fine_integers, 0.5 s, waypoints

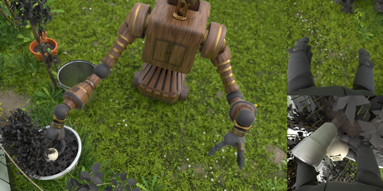R 805 -455 235, 67 -7 -74, -53 65 -55, 56, tips 0 -34 144, 23 21 144, 0 40 147, -23 43 147. L 619 420 404, 52 0 -85, 0 -100 0, 126, tips 0 76 145, 23 -74 147, 0 -74 147, -23 -74 147. Camera 1094 22 1316, -61 -8 -79, -27 95 12
80471,-45506,23532,-9969,22453,-4794,5610,0,-3422,14415,2303,2095,14367,0,3958,14671,-2303,4251,14673,61877,41982,40416,-30221,65,-8506,12610,0,7574,14486,2303,-7408,14653,0,-7408,14654,-2303,-7408,14654

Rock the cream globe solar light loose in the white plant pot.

80150,-45366,24385,-9505,22439,-5140,4135,0,-820,13634,2303,2061,14356,0,1852,14273,-2303,2145,14375,61872,41988,40424,-30220,62,-8511,12610,0,7575,14485,2303,-7410,14652,0,-7410,14652,-2303,-7410,14652
